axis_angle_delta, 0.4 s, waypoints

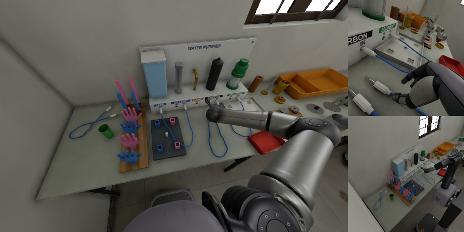R 490 -359 53, 45 -3 -89, -7 -100 0, 13, tips 13 21 105, 13 58 106, 5 37 62, -8 34 56. Base. Head -11 53. Camera 124 -16 624, 59 -11 -80, -19 -98 0

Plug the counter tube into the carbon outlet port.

position: 3.0 -0.2 -4.2; rotation: 0.05 -0.39 -0.92 1.0; gripper: 1.3; thumb: 0.0 0.1 0.0; index: -0.1 0.0 0.0; middle: 0.0 0.0 0.0; ring: 0.0 0.0 0.0
base: 0.0 0.0 0.0
